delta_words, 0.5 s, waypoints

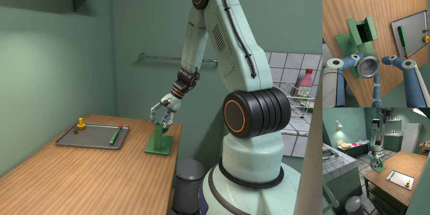R 2 395 841, -49 87 -6, -52 -23 82, 54, tips 0 -41 147, 20 12 143, -33 22 146. Base. Camera 1324, 1 36 93, 100 -4 0

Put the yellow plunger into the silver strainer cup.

R down 1 tipaway 0 open 24t500495500i520511504m492502501 B500500500
